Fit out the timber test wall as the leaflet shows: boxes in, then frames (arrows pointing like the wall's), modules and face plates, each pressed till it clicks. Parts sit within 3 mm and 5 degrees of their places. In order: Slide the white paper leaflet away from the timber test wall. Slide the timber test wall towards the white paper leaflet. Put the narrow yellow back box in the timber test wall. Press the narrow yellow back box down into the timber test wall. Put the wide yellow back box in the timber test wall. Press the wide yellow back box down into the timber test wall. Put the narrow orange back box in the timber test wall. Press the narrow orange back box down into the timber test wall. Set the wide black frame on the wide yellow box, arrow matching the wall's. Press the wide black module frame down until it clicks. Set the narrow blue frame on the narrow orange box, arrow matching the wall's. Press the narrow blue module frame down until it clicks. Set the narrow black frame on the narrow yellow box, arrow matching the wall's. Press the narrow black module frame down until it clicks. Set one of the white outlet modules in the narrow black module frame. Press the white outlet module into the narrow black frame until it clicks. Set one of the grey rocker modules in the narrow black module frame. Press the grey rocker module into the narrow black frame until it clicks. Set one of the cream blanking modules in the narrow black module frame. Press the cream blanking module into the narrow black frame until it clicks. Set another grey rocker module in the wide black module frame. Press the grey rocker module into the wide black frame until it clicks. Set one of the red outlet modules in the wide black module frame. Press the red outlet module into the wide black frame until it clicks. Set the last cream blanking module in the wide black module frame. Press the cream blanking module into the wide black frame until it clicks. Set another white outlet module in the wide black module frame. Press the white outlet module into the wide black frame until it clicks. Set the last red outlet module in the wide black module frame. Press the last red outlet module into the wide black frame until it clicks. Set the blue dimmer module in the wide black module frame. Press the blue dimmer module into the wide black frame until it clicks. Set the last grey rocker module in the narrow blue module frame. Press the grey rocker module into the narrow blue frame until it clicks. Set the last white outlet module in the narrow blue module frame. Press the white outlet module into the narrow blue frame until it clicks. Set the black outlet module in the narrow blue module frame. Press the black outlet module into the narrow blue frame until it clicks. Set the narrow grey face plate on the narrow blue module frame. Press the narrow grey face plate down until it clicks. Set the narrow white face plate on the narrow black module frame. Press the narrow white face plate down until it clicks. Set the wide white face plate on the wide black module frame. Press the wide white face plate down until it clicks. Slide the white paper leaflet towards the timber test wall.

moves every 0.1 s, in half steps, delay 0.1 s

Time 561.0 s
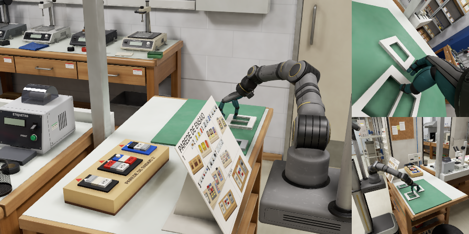C522 R555685714500600500405500532035t513515605i518563605m503564605e609618639

R499526502
R500520500t500504500i500497500m500497500
R498514499t500506500i500495500m500492500
R498508499t500506500m500490500
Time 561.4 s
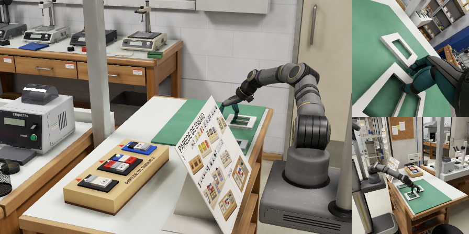C522 R555689715500600500405500532030t513518605i518561605m503561605e609619640

Rt500505500i500495500m500495500
Rt500505500i500495500m500496500
R500500500t500501500i500499500m500499500
Rt500504499i500498499m500498499
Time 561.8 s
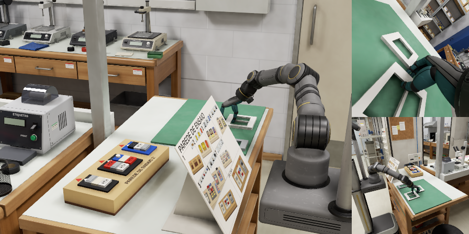C522 R555689715500600500405500532021t513522605i518556605m503555605e609620640

Rt501509497i499496498m500496498
Rt501510497i499495498
Rt501510498i500495499m500495499
hold
R498492499
R498486499
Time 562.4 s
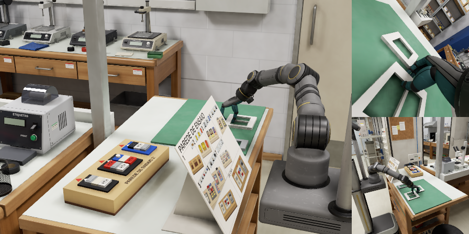C522 R555689715500600500405500532019t513523604i518555605m503555605e609620640

R498478499
R498476499
R498480499
hold
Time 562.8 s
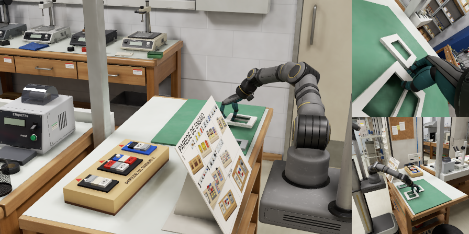C522 R555686714500600500405500532019t513523605i518555605m503555605e609618639

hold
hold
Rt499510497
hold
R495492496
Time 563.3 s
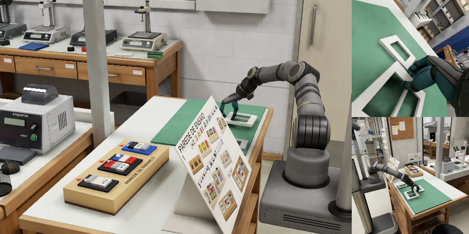C522 R555686714500600500405500532019t513523605i518555605m503555606e609618639

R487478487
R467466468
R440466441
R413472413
